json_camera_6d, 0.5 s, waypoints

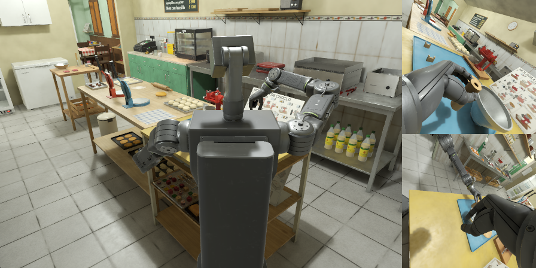R 278 -116 1360, 3 91 42, -99 -3 13, 5, tips 13 27 104, 13 52 106, 5 37 62, -8 34 55, -18 33 50. L -13 -11 1575, 88 -5 46, 45 37 -81, 23, tips 12 -21 104, 20 -56 105, 5 -56 105, -8 -34 49, -18 -34 44. Base. Camera 765, -3 -91 -42
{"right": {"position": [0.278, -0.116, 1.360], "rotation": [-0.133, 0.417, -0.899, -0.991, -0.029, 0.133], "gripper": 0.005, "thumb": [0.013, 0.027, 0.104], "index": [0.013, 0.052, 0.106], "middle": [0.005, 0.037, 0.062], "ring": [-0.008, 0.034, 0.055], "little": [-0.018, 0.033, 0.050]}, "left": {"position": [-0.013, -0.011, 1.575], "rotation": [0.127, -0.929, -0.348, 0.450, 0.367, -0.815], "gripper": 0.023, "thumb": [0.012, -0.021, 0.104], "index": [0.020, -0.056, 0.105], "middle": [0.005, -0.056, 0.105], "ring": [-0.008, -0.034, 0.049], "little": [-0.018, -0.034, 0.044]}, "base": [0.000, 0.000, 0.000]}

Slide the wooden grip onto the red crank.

{"right": {"position": [0.278, -0.116, 1.360], "rotation": [-0.133, 0.417, -0.899, -0.991, -0.029, 0.133], "gripper": 0.005, "thumb": [0.013, 0.027, 0.104], "index": [0.012, 0.052, 0.106], "middle": [0.005, 0.037, 0.062], "ring": [-0.008, 0.034, 0.055], "little": [-0.018, 0.033, 0.050]}, "left": {"position": [-0.014, -0.025, 1.569], "rotation": [0.126, -0.931, -0.342, 0.448, 0.361, -0.818], "gripper": 0.009, "thumb": [0.014, -0.043, 0.097], "index": [0.018, -0.044, 0.101], "middle": [0.004, -0.047, 0.102], "ring": [-0.009, -0.036, 0.047], "little": [-0.018, -0.034, 0.043]}, "base": [0.000, 0.000, 0.000]}
